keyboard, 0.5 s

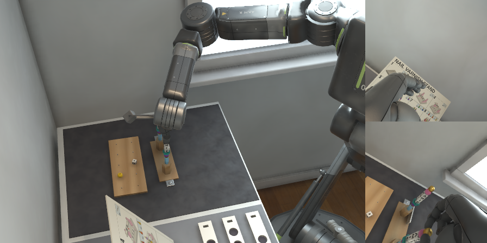R -50 931 867, 0 100 0, -3 0 100, 2, tips 18 34 106, 18 57 108, 7 45 63, -10 42 56, -22 42 50. L 226 701 392, -64 18 75, 76 -1 65, 96, tips 15 12 123, 21 -106 124, 4 -106 125, -13 -107 122, -28 -104 102. Base. Camera 1088, 0 71 71, 100 0 0

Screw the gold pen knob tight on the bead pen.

R> r1 q2 thumb -1 -7 3 index -1 8 3
